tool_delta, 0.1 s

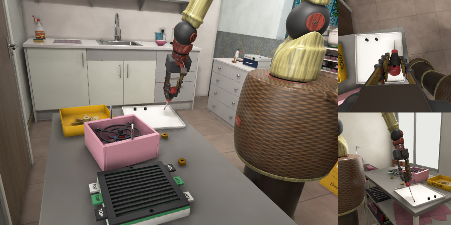R 32 307 999, -11 92 37, 96 0 27, 30. Camera 434, 3 37 93, 100 -7 0

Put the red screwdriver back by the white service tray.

R474499521500485500496
